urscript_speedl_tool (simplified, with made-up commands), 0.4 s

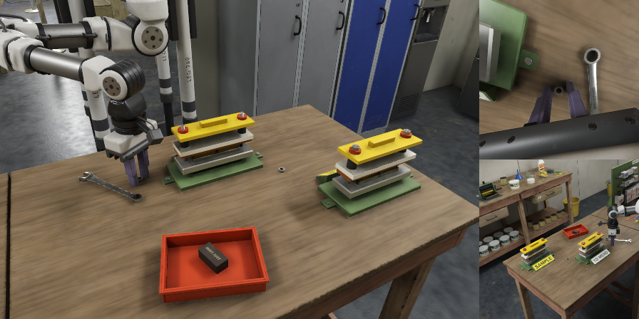R -220 470 650, 0 100 -1, -48 -1 -88, 25. Base. Camera 1343, 1 55 84, 100 -1 0

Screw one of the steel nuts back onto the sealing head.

speedl(in_tool([0.000, 0.000, 0.000, 0.00, 0.00, 0.00]), a=5)
rq_move(234)
set_base([0.000, 0.000, 0.000])
